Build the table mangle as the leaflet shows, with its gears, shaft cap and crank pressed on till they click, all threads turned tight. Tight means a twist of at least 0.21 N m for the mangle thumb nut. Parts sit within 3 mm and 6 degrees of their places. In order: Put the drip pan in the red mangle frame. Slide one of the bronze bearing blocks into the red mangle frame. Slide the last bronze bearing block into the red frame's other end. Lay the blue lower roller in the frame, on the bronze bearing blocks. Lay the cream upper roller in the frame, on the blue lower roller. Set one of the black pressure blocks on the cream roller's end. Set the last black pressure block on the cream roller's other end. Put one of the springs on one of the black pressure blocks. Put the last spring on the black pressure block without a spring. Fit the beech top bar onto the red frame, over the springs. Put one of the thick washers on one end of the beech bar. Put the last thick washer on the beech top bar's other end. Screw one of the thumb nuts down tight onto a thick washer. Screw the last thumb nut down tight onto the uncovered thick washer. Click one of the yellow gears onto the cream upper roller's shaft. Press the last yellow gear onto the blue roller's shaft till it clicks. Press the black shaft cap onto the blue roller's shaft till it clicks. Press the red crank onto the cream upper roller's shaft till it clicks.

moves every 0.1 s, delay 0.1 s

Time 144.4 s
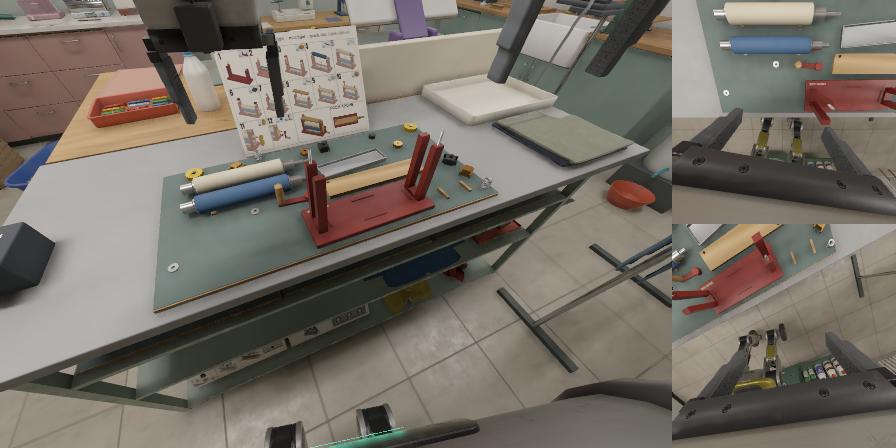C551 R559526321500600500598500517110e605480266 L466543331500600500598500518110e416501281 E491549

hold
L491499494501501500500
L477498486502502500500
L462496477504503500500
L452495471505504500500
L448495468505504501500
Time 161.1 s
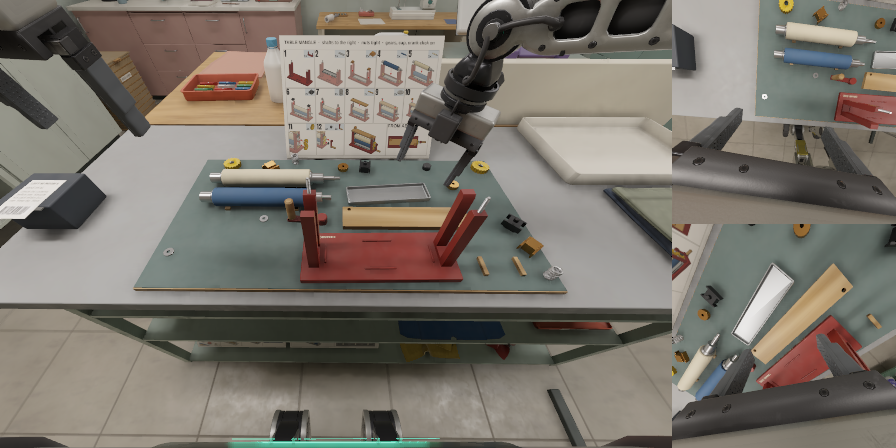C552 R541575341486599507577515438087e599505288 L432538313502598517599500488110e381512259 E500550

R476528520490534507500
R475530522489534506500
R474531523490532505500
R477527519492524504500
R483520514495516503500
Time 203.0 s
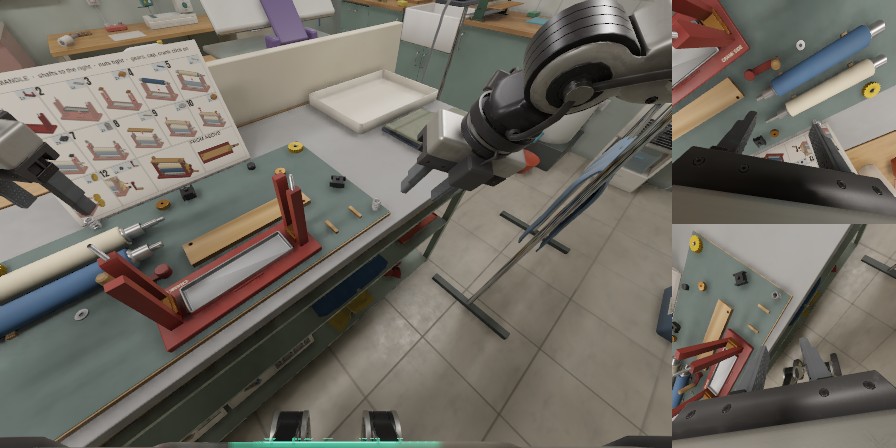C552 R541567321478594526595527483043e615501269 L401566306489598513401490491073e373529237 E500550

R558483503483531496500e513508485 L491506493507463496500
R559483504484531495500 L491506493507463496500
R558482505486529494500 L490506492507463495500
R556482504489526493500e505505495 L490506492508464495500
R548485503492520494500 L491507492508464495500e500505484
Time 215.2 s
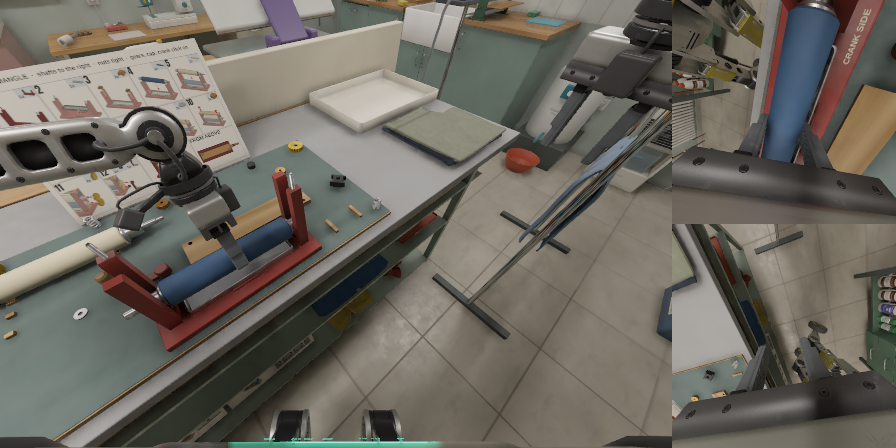C552 R584552324500600500559500419043e621504262 L459594303524594475438534571043e388534275 E500550

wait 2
L500498500
L500495499
L499494499
L498495498
L498497498
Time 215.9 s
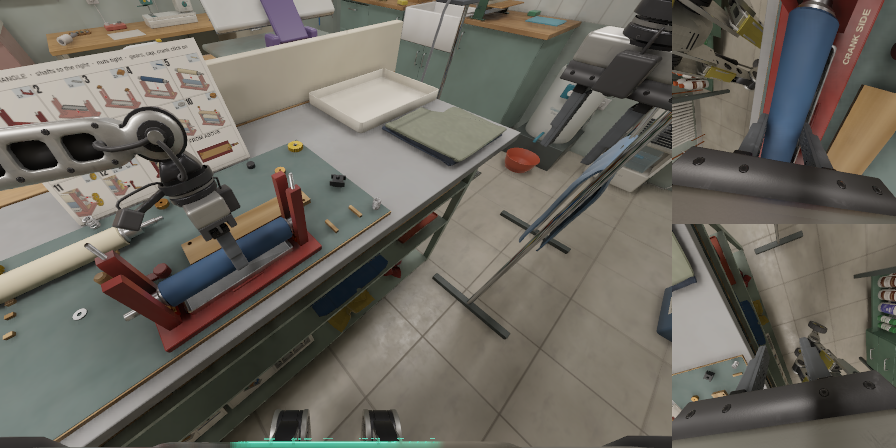C552 R584552324500600500558500419043e621504262 L459593303524594475438534571043e388534274 E500550

L498499498
L498500498
L498501498
hold
L498501498
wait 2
L498498498
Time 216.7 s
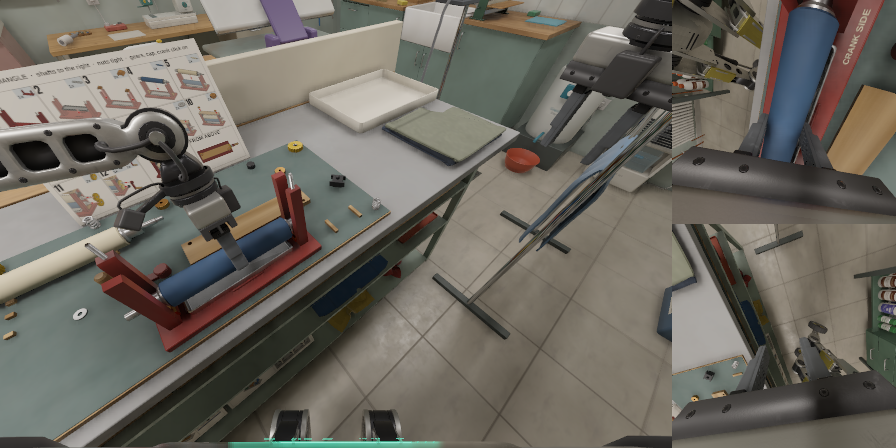C552 R584552324500600500559500419043e621504262 L459594303523594475438534571043e388535275 E500550

L498495498
L500494499
L501495501
L502497501
L501499501
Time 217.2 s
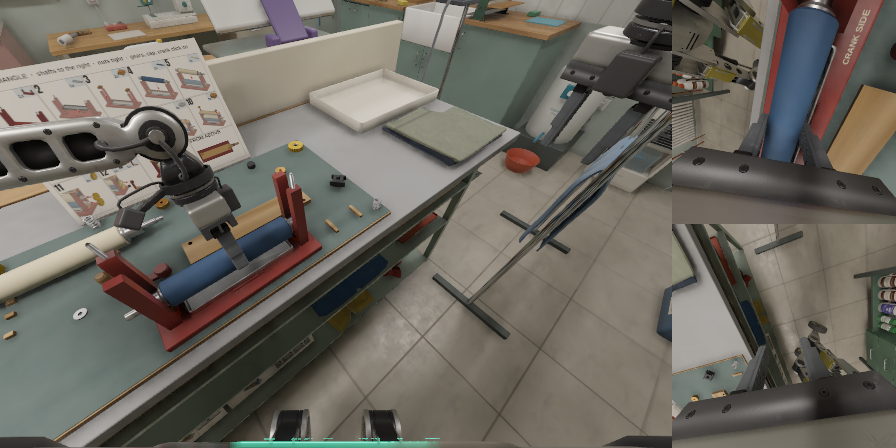C552 R584552324500600500558500419043e621504262 L459593303523594474438534571043e388534275 E500550

L500501501
L500501500
hold
L500500500
hold
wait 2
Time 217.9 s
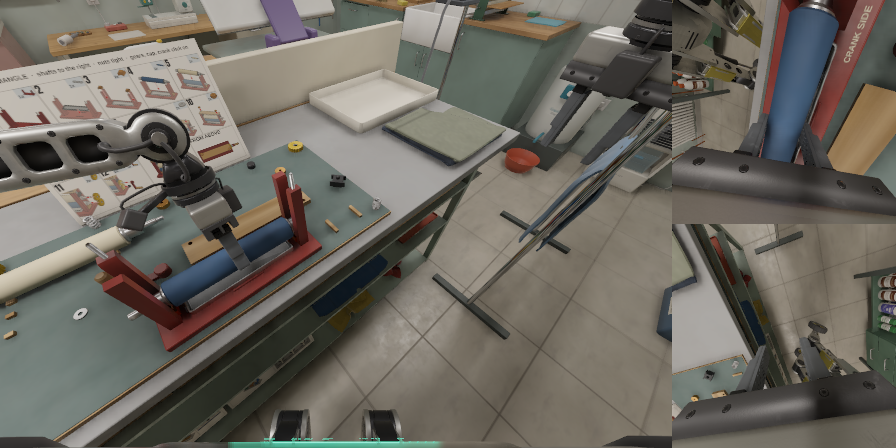C552 R584552324500600500559500419043e621504262 L459594304524594475439534571043e388535275 E500550

hold
hold
L500502500499500502514
hold
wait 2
L498494501
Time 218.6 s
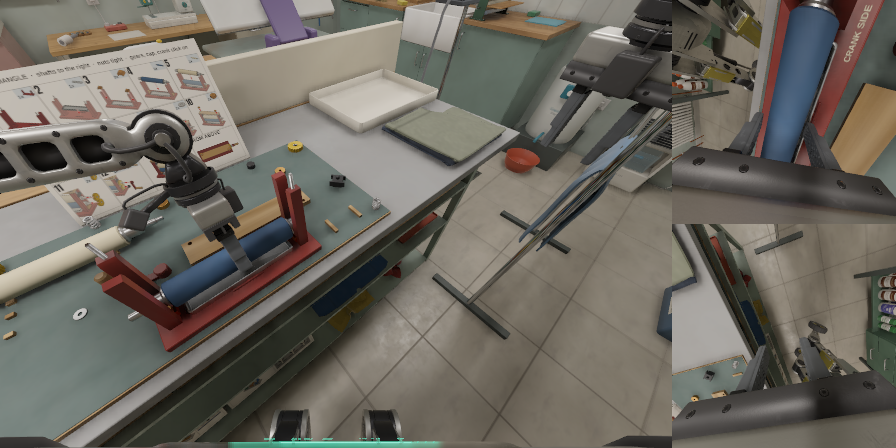C552 R584552324500600500559500419043e621504262 L459595304522594474438534571057e388535276 E500550

L496483504
L487477507500500500516
L473478510501500501500
L458485511503500502500
L446495510505501504500e481493472
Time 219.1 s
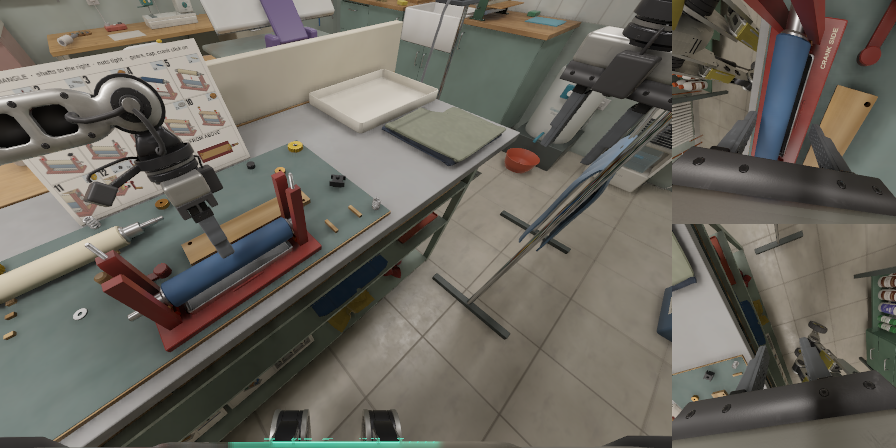C552 R584552324500600500559500419043e621504262 L451586307521595475438533571073e386532273 E500550

L439503510507501506500e482495469
L437505511508501507500e484497469
L437505511508501507500
L437504511509501508500
L438504510508500508500
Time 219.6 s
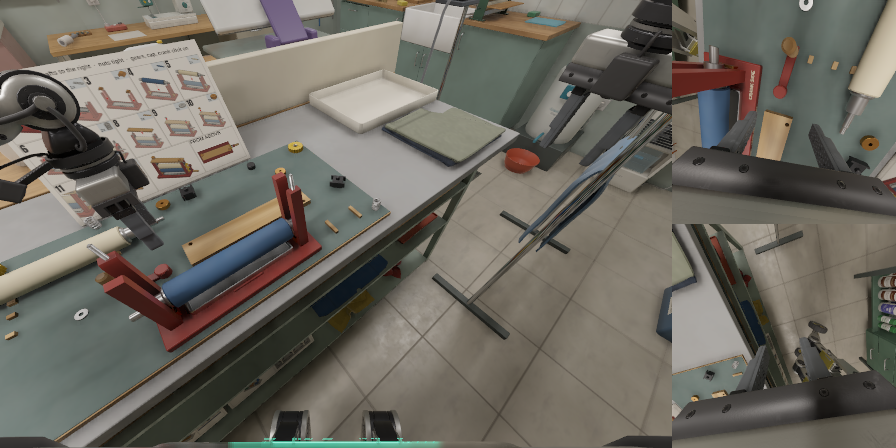C552 R584553324500600500559500419043e621504262 L417587312511599488436516575073e378530257 E500550

L439504510507500507500
L446503509506501505500
L457503507505501504500
L473502505503500503500
L488500502
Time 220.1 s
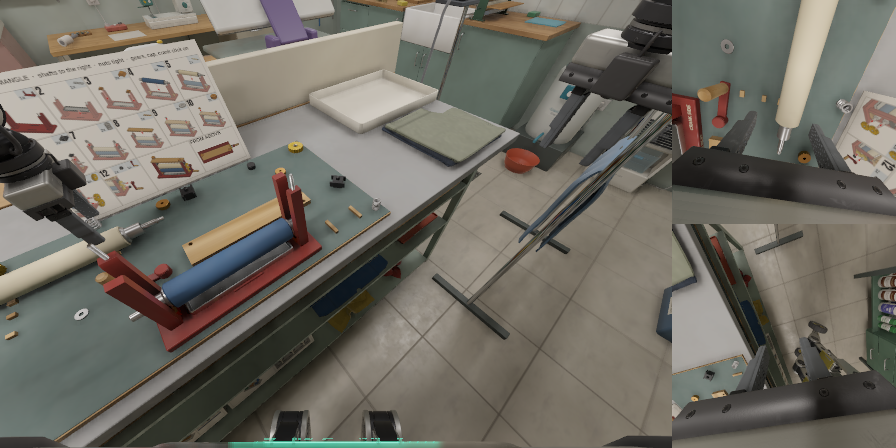C552 R584553324500600500559500419043e621504262 L389589317501600500436501577073e374531246 E500550

hold
hold
hold
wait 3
B500500504
B500500517
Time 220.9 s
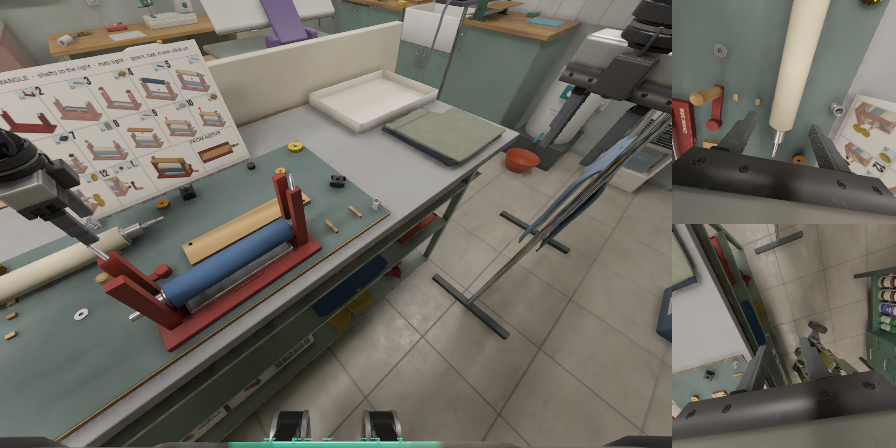C552 R584553324500600500559500419043e621504262 L388589317500600500436500577073e374531246 E500550

B500500534
R499500501 B500500549
L498501499 B500500560
R499500500 B500500565
R499500500 B500500565
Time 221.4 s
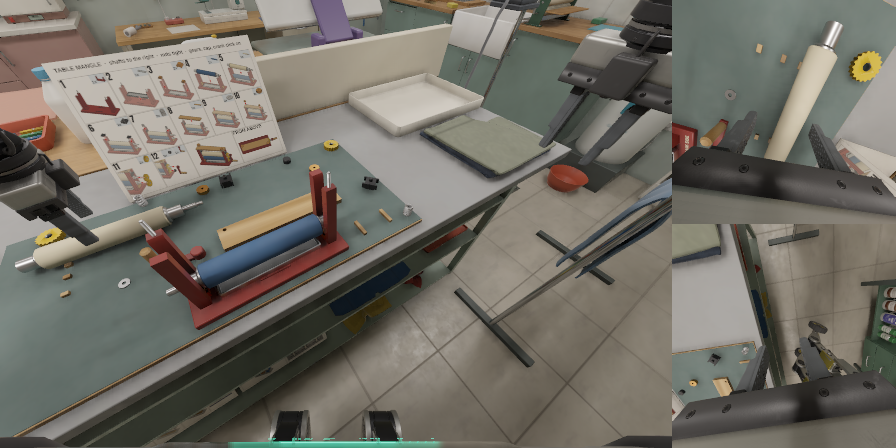C552 R584553324500600500559500419043e622504259 L387589317500600500436500577073e375531249 E500550

B500500559
B500500548
B500500533
R501500499 L501499501 B500500515
R502500499 L502499501
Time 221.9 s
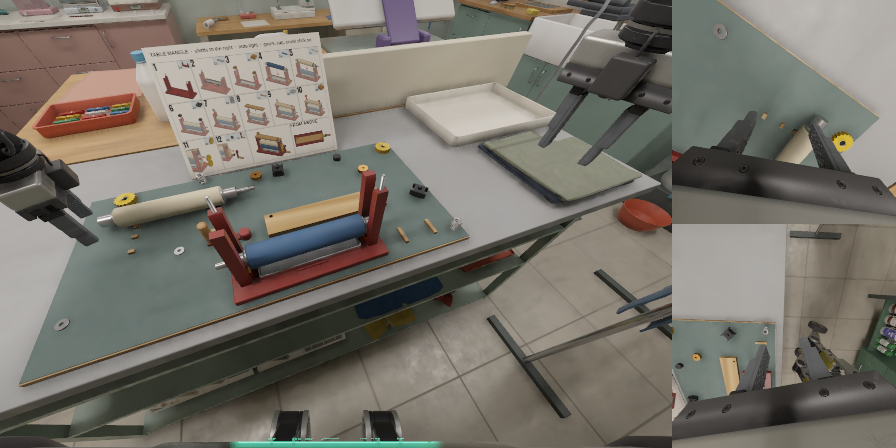C552 R584553324500600500559500419043e621504263 L387589317500600500436500577073e374531246 E500550

L502500501
hold
hold
hold
hold
L501500505500485500500
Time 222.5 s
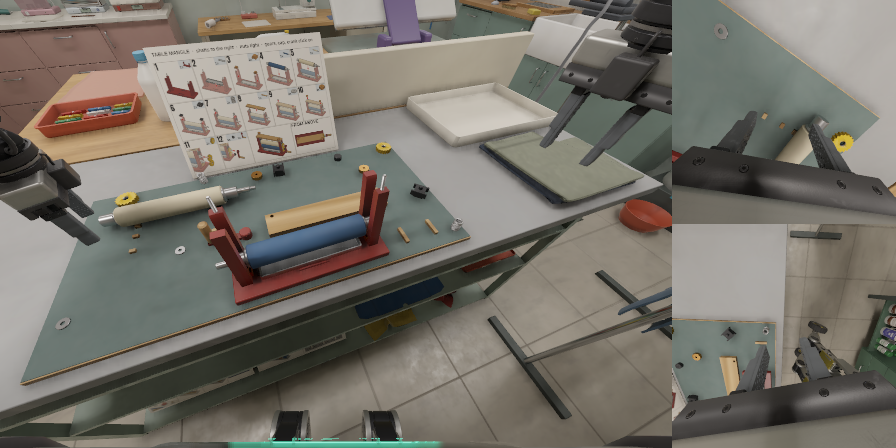C552 R584553324500600500559500419043e621504262 L388589317500600500436500577073e374531246 E500550

L501500509500470500500
L502500511500463500500
L502500510500462500500
L501500509500462500500
L501500508500462500500
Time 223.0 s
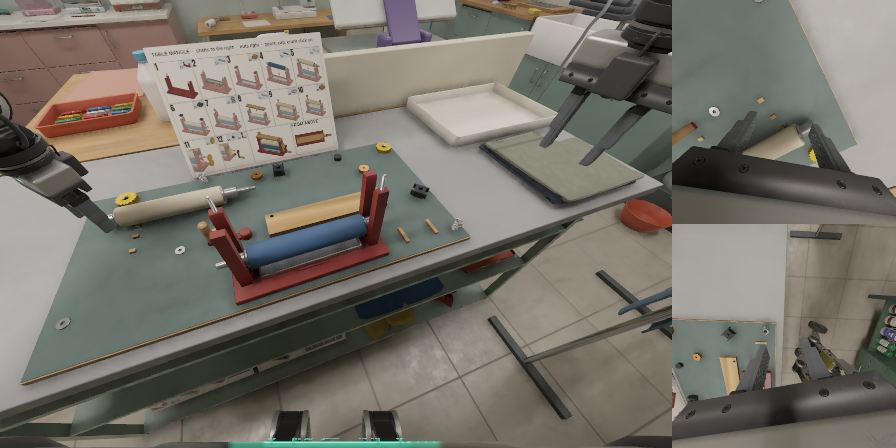C552 R584553324500600500559500419043e621504262 L388589321500600500407500536073e375532250 E500550

L501500508500462500500
L501500508500462501500
L501500508500462501500
L501500508500462500500e502498507
L501500508501462500500e502497507
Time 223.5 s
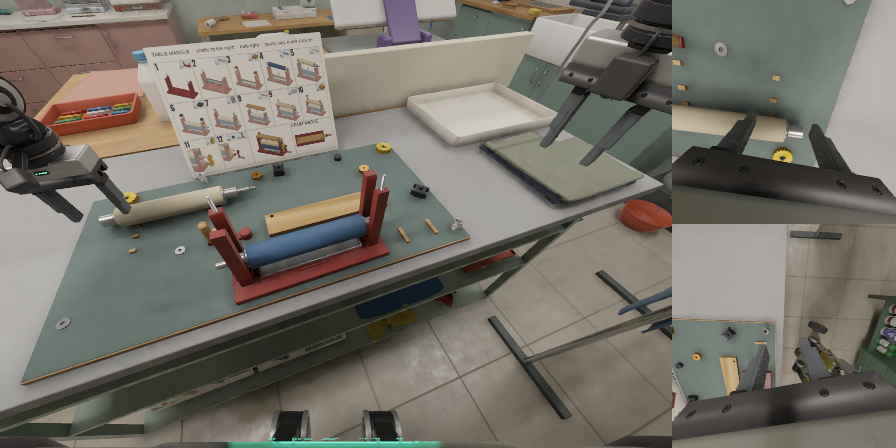C552 R584553324500600500559500419043e621504262 L389589325500600499406499466073e377532255 E500550

L501499507500462500500e502498506
L502500507500463500500
L501500508500462500500
L501500508500462500500
L501500508500462500500
